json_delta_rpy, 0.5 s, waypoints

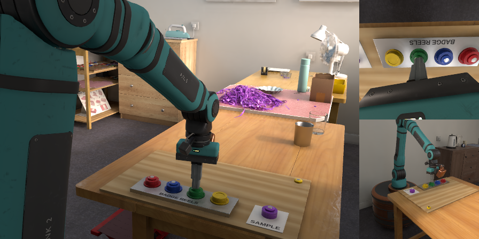R 639 -149 57, 0 0 -100, 0 100 0, 0. Camera -244 -292 508, 94 21 -29, 22 -97 3

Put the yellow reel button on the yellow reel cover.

{"arm": {"position": {"x": 34.6, "y": -53.4, "z": 22.2}, "rotation": {"roll": -0.1, "pitch": -0.2, "yaw": 0.0}, "grip": 0.31}}
